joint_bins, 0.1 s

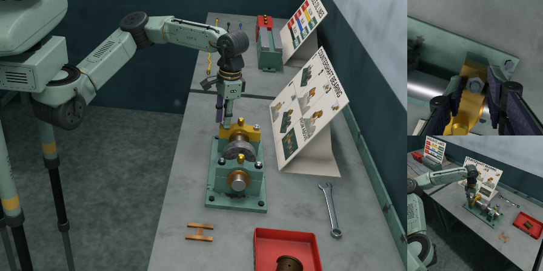R joints -66 112 80 99 -114 -96 -56, 699 105 987, 0 0 -100, -35 94 0, 28. Torso joints 619. Base. Camera 683 -1016 1651, -3 84 -55, 99 8 6

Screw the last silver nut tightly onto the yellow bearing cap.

127 130 129 129 127 130 84 59 128 128 128 128
